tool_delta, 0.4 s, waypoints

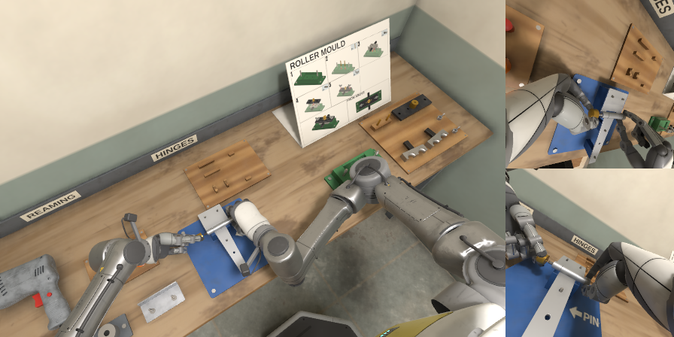R -43 873 342, -30 90 31, -45 -42 79, 5, tips 16 36 134, 17 64 135, 7 49 67, -11 47 60. L -141 876 286, 97 18 16, 22 -91 -36, 7, tips 16 -35 134, 17 -67 135, 7 -48 71, -11 -46 63. Camera 935, 1 86 50, 100 -2 0

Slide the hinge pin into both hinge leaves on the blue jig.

R500500500500500500495t499513496i502488496m500499500r500499500 L504500509501499499493t500493498i501507498m500500500r500500500
